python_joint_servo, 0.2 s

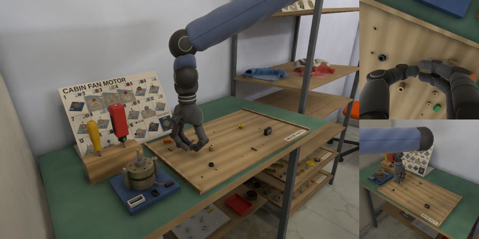R joints 83 29 -110 93 -67 -7 137, 755 -129 38, 0 0 -100, 96 28 0, 0, tips 0 -11 158, 15 7 159, -15 10 160. Torso joints 895. Base. Camera 193 267 445, 78 -50 -39, -56 -82 -7
arm.servo_j([1.452, 0.506, -1.917, 1.628, -1.174, -0.129, 2.398])
arm.gripper.move(0.000)
arm.move_thumb(0.000, -0.011, 0.158)
arm.move_index(0.015, 0.007, 0.159)
arm.move_middle(-0.015, 0.010, 0.160)
torso.move(0.895)
base.move(0.000, 0.000, 0.000)

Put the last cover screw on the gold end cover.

arm.servo_j([1.454, 0.521, -1.907, 1.643, -1.168, -0.126, 2.404])
arm.move_thumb(0.000, -0.010, 0.158)
arm.move_middle(-0.015, 0.007, 0.159)
